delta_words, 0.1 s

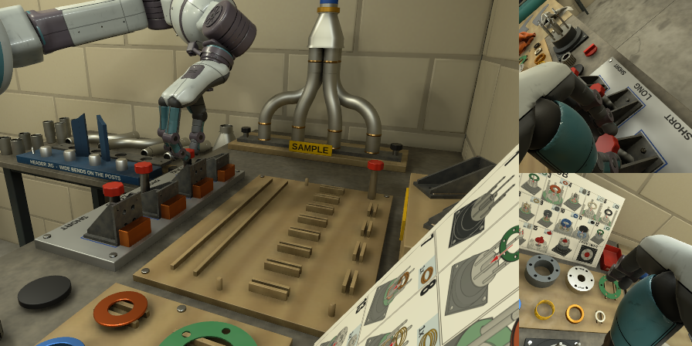R -343 -27 210, 0 100 0, 70 0 -71, 119, tips 21 -14 152, 30 130 154, 6 130 155. L -138 200 708, 1 100 -1, 53 1 85, 19, tips 22 -37 153, 34 -76 155, 8 -76 154. Base. Camera 295, 1 33 94, 100 -2 0

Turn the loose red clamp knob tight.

R down 1 near 1 tipaway 0 L near 2 tipaway 1 cw 28 close 15t500477492i498510497m500511496 B500500500
